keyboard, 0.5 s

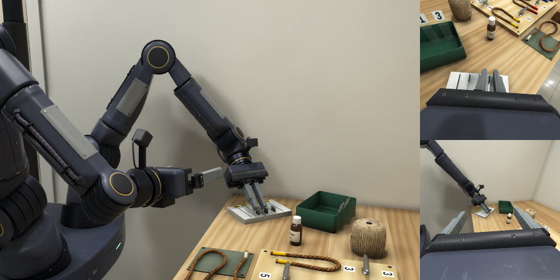R -36 257 856, 56 7 83, 83 -13 -54, 110. L 131 427 1126, 32 65 -69, -90 0 -43, 14. Camera 472, 0 22 98, 100 0 0

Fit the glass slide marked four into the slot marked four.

L> d20 r6 w9 i5 j3
